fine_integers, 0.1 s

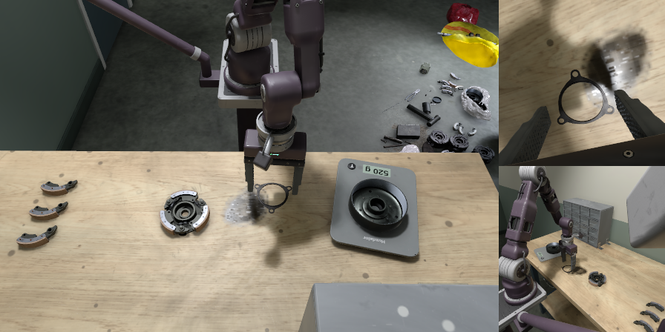R 409 54 40, 0 0 -100, -8 -100 0, 82. Camera 871 22 678, -63 -2 -78, -2 100 -1
40902,5419,4025,-31377,1188,-14,8156

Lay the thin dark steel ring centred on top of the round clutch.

40920,5439,3678,-31390,1203,21,8156
